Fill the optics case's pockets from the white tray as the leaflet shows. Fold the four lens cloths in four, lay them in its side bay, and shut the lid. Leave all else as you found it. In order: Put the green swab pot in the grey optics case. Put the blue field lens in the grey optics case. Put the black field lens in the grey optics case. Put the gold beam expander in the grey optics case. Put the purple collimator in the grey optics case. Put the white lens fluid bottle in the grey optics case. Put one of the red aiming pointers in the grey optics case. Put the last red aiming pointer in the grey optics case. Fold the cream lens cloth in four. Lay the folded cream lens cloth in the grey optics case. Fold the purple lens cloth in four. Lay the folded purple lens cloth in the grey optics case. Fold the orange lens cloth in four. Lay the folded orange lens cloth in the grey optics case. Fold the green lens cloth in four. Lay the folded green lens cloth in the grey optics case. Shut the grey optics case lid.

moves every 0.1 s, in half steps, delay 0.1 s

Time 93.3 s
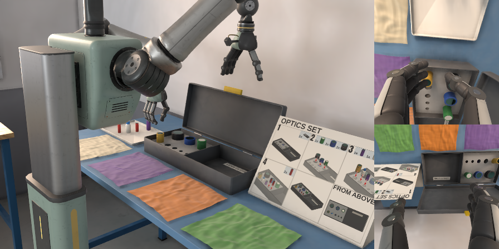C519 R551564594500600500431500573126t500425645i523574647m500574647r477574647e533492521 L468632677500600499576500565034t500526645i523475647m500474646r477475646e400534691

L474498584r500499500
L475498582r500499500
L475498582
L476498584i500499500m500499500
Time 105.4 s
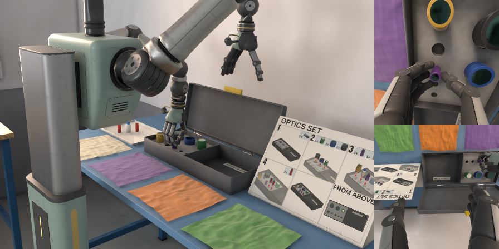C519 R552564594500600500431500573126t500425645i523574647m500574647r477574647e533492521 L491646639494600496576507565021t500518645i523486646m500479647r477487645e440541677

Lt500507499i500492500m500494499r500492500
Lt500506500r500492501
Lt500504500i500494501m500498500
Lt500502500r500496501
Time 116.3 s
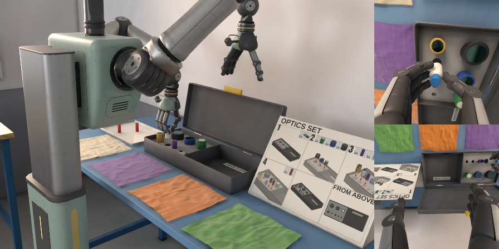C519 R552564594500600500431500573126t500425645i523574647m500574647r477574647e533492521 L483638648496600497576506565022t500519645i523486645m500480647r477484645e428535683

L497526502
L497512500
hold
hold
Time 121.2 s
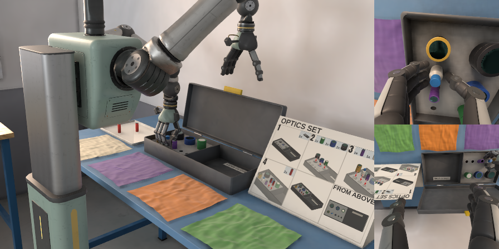C519 R552564594500600500431500573126t500425645i523574647m500574647r477574647e533492521 L483649647496600496576505565033t500526645i523476646m500475647r477476646e430542683

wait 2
L497486500
L497470500t500498500i500501500m500502500r500501500e499478496
L499452498t500498499m500501500r500501500
L497438500t500494499i500502500m500503500r500502500
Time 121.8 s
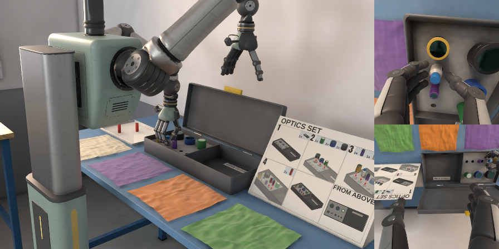C519 R552564594500600500431500573126t500425645i523574647m500574647r477574647e533492521 L483644647496600497576505565032t500525645i523476646m500476647r477476646e429537683

L490438513t500498500m500502500
L481448527t500497500
L469472552t500501500
L460490569502500499500t500501500
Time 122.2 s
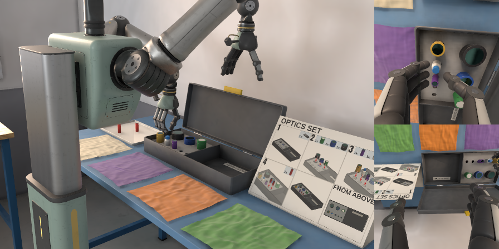C519 R552564594500600500431500573126t500425645i523574647m500574647r477574647e533492521 L481632651496600497576505565027t500522645i523478646m500478647r477478646e421531685

L453498577e439498519
L452498575502500499500e441498515
L453498577e440498514
L455500573502500499500
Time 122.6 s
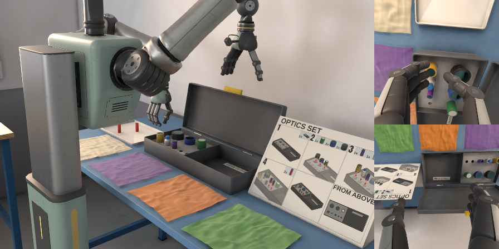C519 R551564594500600500431500573126t500425645i523574647m500574647r477574647e533492521 L471632668497600497576504565027t500523645i523478646m500478647r477478646e406530689

L456498574
L455500575503500500500
L456500574
L455498575502500499500
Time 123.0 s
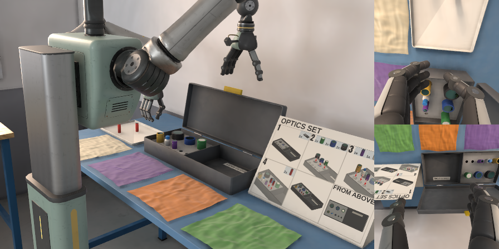C519 R551564594500600500431500573126t500425645i523574647m500574647r477574647e533492521 L461632685498600498576503565027t500523645i523478646m500478647r477478646e394532691

L456498574e456502501
L453498574502500499500e462500499
L456498574503500498500
L456498574
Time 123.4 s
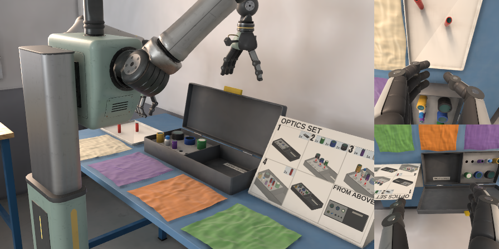C519 R551564594500600500431500573126t500425645i523574647m500574647r477574647e533492521 L452632702499600498576502565027t500523645i523478646m500478647r477478646e384533691

L456498574
L457500571503500500500
L464508561
L471520548
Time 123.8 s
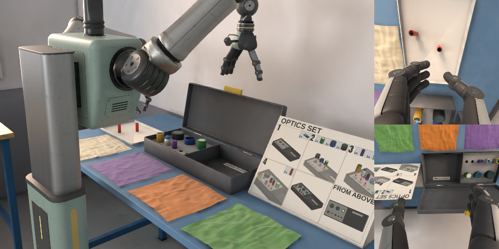C519 R551564594500600500431500573126t500425645i523574647m500574647r477574647e533492521 L443633719500600499576501565027t500523645i523478646m500478647r477478646e379535691

L482538526e502528506
L492550506502500499500
L499544498
L500530497
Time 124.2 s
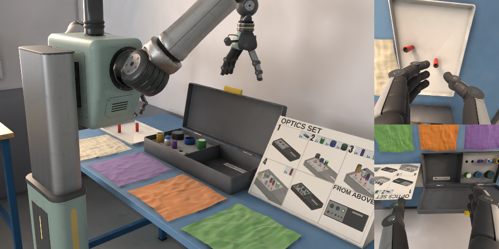C519 R551564594500600500431500573126t500425645i523574647m500574647r477574647e533492521 L440642724500600500576500565027t500523645i523478646m500478646r477478646e379540692

L499514496e507514502
L499502496e504510502
hold
hold
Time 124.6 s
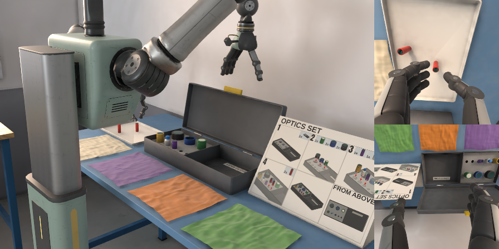C519 R551564594500600500431500573126t500425645i523574647m500574647r477574647e533492521 L440645724500600500576500565027t500523645i523478646m500478646r477478646e379542693

hold
hold
L500496497
L502496496
hold
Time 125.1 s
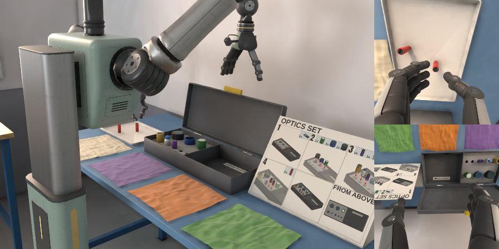C519 R551564594500600500431500573126t500425645i523574647m500574647r477574647e533492521 L440644724500600500576500565027t500523645i523478646m500478646r477478646e379542693

hold
hold
L499508496t500498500i500502500m500502500r500502500
L499520496i500501500r500501500
L500530497t500499500m500501500e508522504
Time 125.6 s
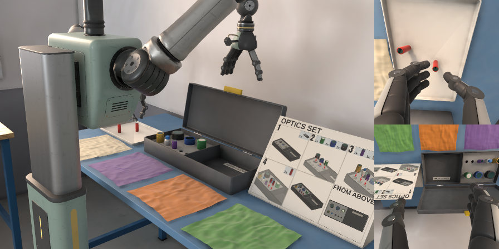C519 R551564594500600500431500573126t500425645i523574647m500574647r477574647e533492521 L440646724500600500576500565026t500523645i523478646m500479646r477479646e380543693

L500534497e508530504
L499528498t500496499i500502500m500502500r500502500e510524503
L499518498t500500501i500499500m500500501r500499500
L500506497t500497499i500501500m500502500r500501500
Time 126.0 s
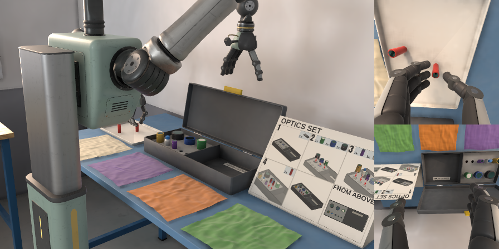C519 R551564594500600500431500573126t500425645i523574647m500574647r477574647e533492521 L440653724500600500576500565023t500521644i523479646m500480647r477480646e381548693

Lt500501501m500499500
Lt500501500m500500499
Lm500499500
L499498498
L496498498
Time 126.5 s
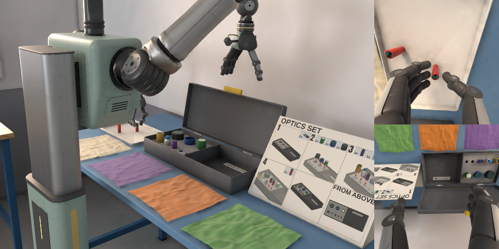C519 R551564594500600500431500573126t500425645i523574647m500574647r477574647e533492521 L440653724500600500576500565023t500521645i523480646m500480646r477480646e381548693

L496498498t500499500i500501500m500502500
Lt500495500i500504500m500505500r500504500
Lm500505500
Li500504500m500505500
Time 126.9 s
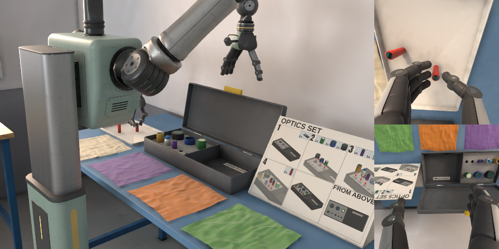C519 R551564594500600500431500573126t500425645i523574647m500574647r477574647e533492521 L440654724500600500576500565017t500518645i523483646m500483647r477483646e380548693

Lt500496500i500504500m500505500r500504500
Lt500496500i500504500r500504500
Lt500499500i500499500m500501499r500499500
Lt500497499i500500499m500503499r500499500
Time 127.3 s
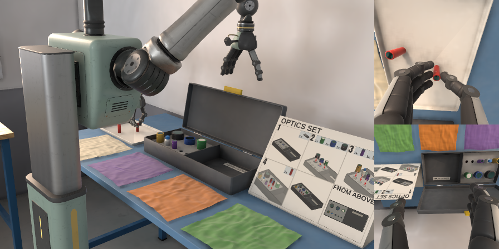C519 R551564594500600500431500573126t500425645i523574647m500574647r477574647e533492521 L440653724500600500576500565013t500516645i523486646m500485647r477486646e380548693

Lt500494497i500501499m500505498r500501499
Lt500492497i500503499r500503499
Lt500493497m500506498
Li500502500m500507498
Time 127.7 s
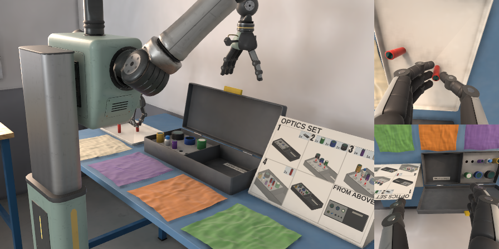C519 R551564594500600500431500573126t500425645i523574647m500574647r477574647e533492521 L440654724500600500576500565012t500514644i523487645m500485647r477487645e380548693

Li500502500m500508497
Lr500501500
Lm500509497
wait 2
L499486498
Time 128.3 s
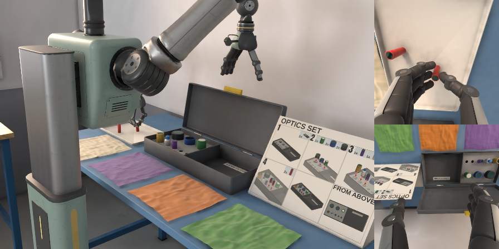C519 R551564594500600500431500573126t500425645i523574647m500574647r477574647e533492521 L440654724500600500576500565011t500514644i523489645m500485647r477488645e380548693

L499472498
L500452497
L500436497
L502420496
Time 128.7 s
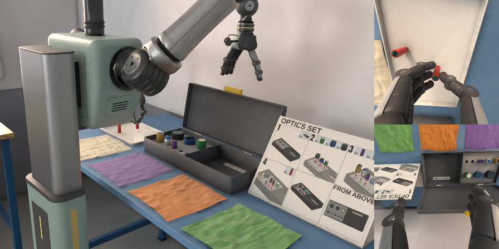C519 R551564594500600500431500573126t500425645i523574647m500574647r477574647e533492521 L440646724500600500576500565011t500514644i523489645m500485647r477488645e378544693

L504418489
L516436472498502501500
L531460451500504503500
L543480434500506503500e531482501
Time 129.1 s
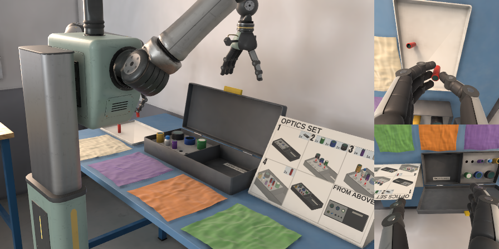C519 R551564594500600500431500573126t500425645i523574647m500574647r477574647e533492521 L442631720500600500577500564011t500514644i523489645m500485647r477488645e378539692

L550494424498506501500e540472499
L552498417498506501500e547474499
L549498419498506501500
L549498419498506501500
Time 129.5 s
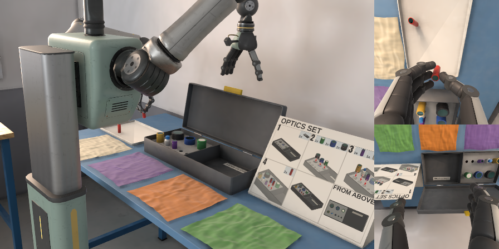C519 R551564594500600500431500573126t500425645i523574647m500574647r477574647e533492521 L453630703498600500580501561011t500514644i523489645m500485647r477488645e386535692

L549498419498508501500
L549498419497508502500
L550498418497506502500
L550498418498506501500e570488489
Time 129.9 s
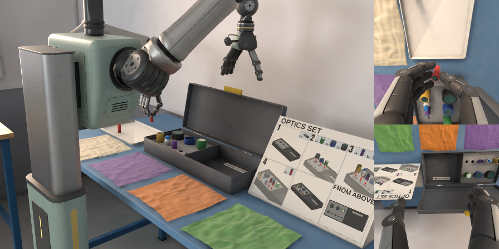C519 R551564594500600500431500573126t500425645i523574647m500574647r477574647e533492521 L464630686497600498583504556011t500514644i523489645m500485647r477488645e399534691

L550498421498506501500e574472481
L550498421498508501500e578478477
L549498419498508501500e574490478
L547498421498506501500t500496499m500510496e574498475
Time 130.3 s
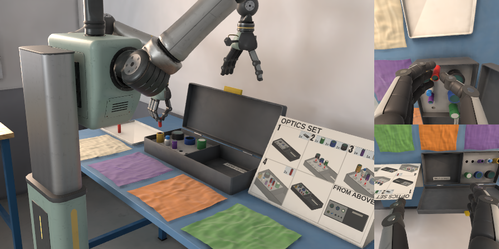C519 R551564594500600500431500573126t500425645i523574647m500574647r477574647e533492521 L474630671495600498585505552011t500514644i523489645m500485647r477488645e411530688

L550498421498506501500e575502473
L550500421498506501500e574504468
L549498422498506501500e573504464
L547498421498508501500e571504461
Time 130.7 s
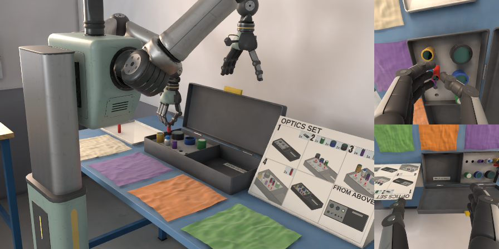C519 R552564594500600500431500573126t500425645i523574647m500574647r477574647e533492521 L486630651493600498588507548011t500514644i523489645m500485647r477488645e431530680

L547498421498508501500
L549498419498506501500
L547498423498506501500
L542506430498506501500
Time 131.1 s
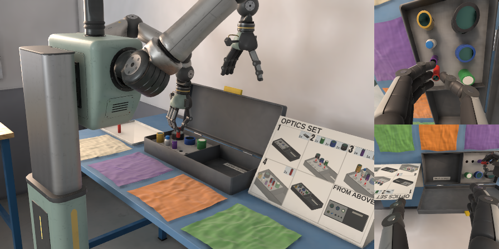C519 R552564594500600500431500573126t500425645i523574647m500574647r477574647e533492521 L498630633491600497590509543011t500514644i523489645m500485647r477488645e446531669

L534514443499506498500
L520528467
L506540488
L498540497
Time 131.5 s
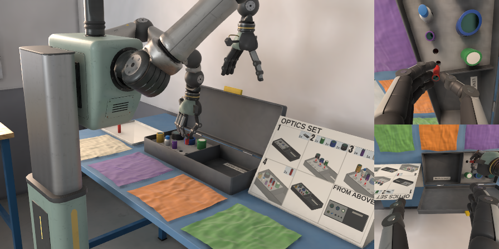C519 R552564593500600500431500573126t500425645i523574647m500574647r477574647e533492521 L504635623491600497591509540011t500514644i523489645m500485647r477488645e454536663

L497526500
L496512501500500500500
hold
L497498500
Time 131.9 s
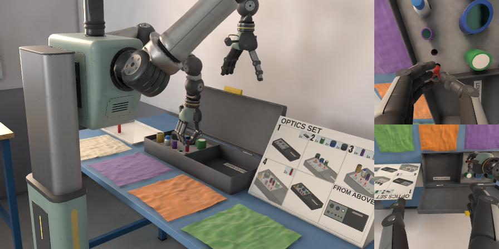C519 R552564594500600500431500573126t500425645i523574647m500574647r477574647e533492521 L504640623491600497591509540011t500514644i523489645m500485647r477488645e455538663

hold
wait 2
L496500501
L494500502
hold
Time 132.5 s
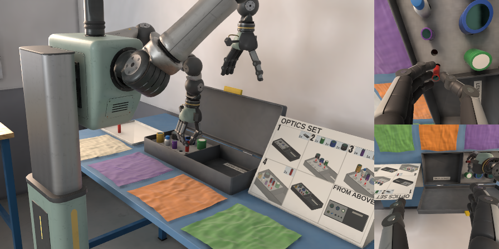C519 R552564594500600500431500573126t500425645i523574647m500574647r477574647e533492521 L504641623491600497591509540011t500514644i523489645m500485647r477488645e455538663

hold
hold
L497502500500500497500
L498506497502500496500
L496506498502500496500
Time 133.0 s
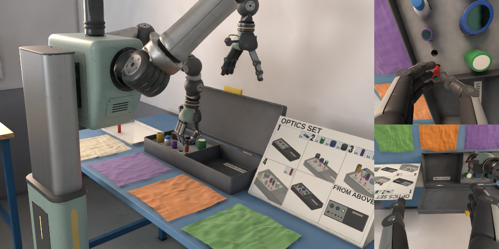C519 R552564594500600500431500573126t500425645i523574647m500574647r477574647e533492521 L504641623492600497591508540011t500514644i523489645m500485647r477488645e454539664

L497504500
L497504500
L497506500
L497506500
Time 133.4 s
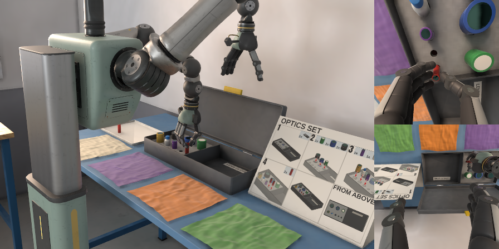C519 R552564594500600500431500573126t500425645i523574647m500574647r477574647e533492521 L504643623494600498591507540011t500514644i523489645m500485647r477488645e454540664

L497506500
L497508500
L497510500e507502492
L497510500
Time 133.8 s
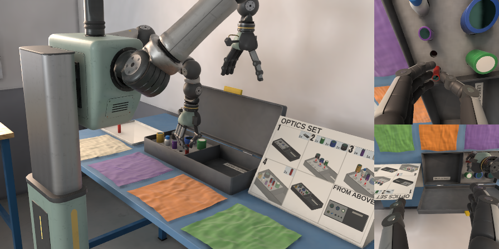C519 R552564594500600500431500573126t500425645i523574647m500574647r477574647e533492521 L504644623493600498592507540011t500514644i523489645m500485647r477488645e455541664

L497508500
L497508500
L498506501
hold
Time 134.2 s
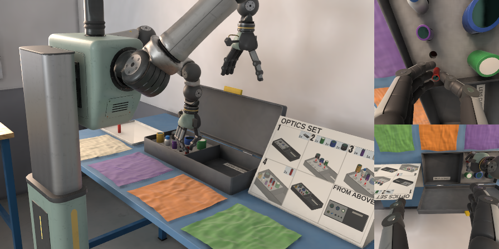C519 R552564594500600500431500573126t500425645i523574647m500574647r477574647e533492521 L504647623493600498591507540011t500514644i523489645m500485647r477488645e455541663

L497500500
hold
hold
Lt500496499m500507498
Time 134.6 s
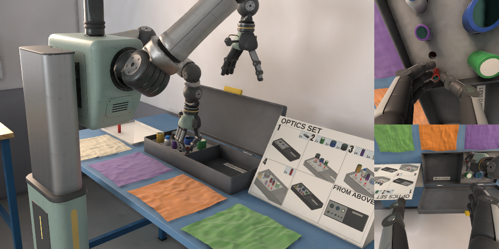C519 R552564594500600500431500573126t500425645i523574647m500574647r477574647e533492521 L504647623494600498592507540011t500514644i523489645m500485647r477488645e455542663

Lt500499500m500502499
Lt500501500m500499500
Li500499500r500499500
Lt500501500i500498500m500499500r500498500
Lt500501500
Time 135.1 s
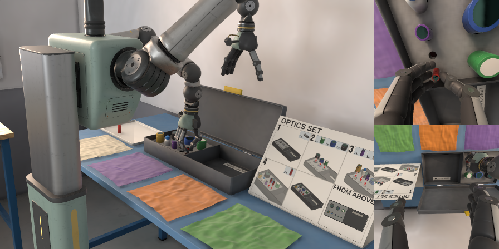C519 R552564594500600500431500573126t500425645i523574647m500574647r477574647e533492521 L504647623494600498592507540015t500516645i523489645m500483647r477488645e455542663

Lt500503500i500496500m500497500r500496500
Lt500504500
Li500496501
Li500496501r500497501
Lt500502500r500497501
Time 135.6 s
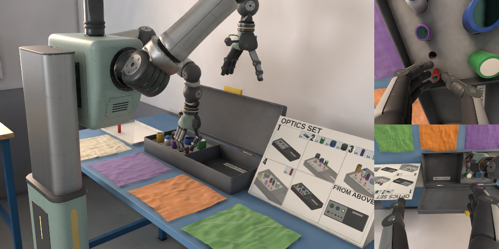C519 R552564594500600500431500573126t500425645i523574647m500574647r477574647e533492521 L504647623494600498592507540021t500520645i523483646m500481647r477483646e455542663

Li500497501
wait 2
L497486500
L496470501t500502500i500498500m500499499r500498500
L496448501m500498499r500497500
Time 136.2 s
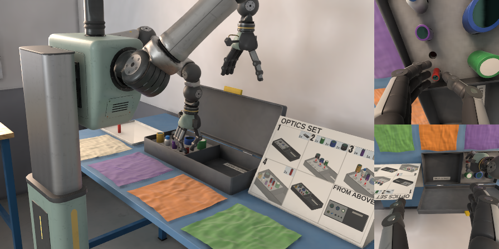C519 R552564594500600500431500573126t500425645i523574647m500574647r477574647e533492521 L504645623494600498592507540023t500521645i523481647m500481647r477482646e455540663

L492436503i500498500m500498500
L480442520500498500500
L462460539500496500500
L446480557500494500500
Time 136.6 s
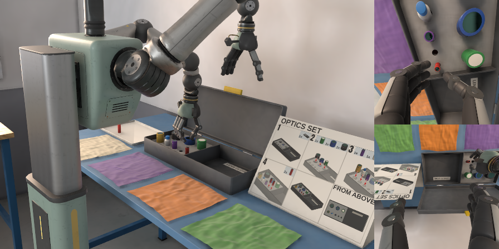C519 R552564593500600500431500573126t500425645i523574647m500574647r477574647e533492521 L501633626494600498591506541026t500522645i523479647m500479647r477479646e448532668

L437494566502494499500
L434498569502494499500
L434498569502494499500e429492545
L434500569500494500500e426494542
